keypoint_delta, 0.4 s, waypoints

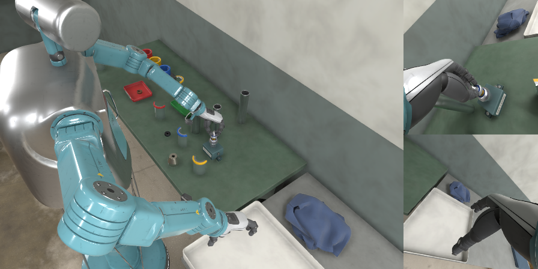R 98 839 423, 0 100 0, 94 0 35, 96, tips 15 -12 123, 21 106 124, 4 106 125. L 72 992 978, 6 100 1, -99 6 -11, 10, tips 15 -35 124, 24 -60 125, 6 -59 125. Base. Camera 1974, 1 72 70, 100 -2 0

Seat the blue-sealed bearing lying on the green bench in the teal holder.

R502501501500499499500500500 L493516500503501501512498502t501501500i500501500m501496502 B500500500
